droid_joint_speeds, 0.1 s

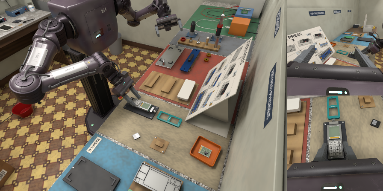R joints 74 58 -95 136 -58 -57 -36, 434 -143 52, 67 8 -74, 12 -99 0, 44. L joints -26 41 39 138 -50 18 -129, 427 195 268, 63 -78 -7, -77 -61 -18, 110. Torso joints 660. Base. Camera 844 -577 712, -43 53 -73, 81 58 -6

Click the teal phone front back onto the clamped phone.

[0.10, -0.11, 0.16, -0.10, -0.30, 0.19, 0.21, 0.60, 0.00, 0.00, 0.00, 0.00, 0.00, 0.00, 0.00, 0.00, 0.000, 0.000, 0.000, 0.00]
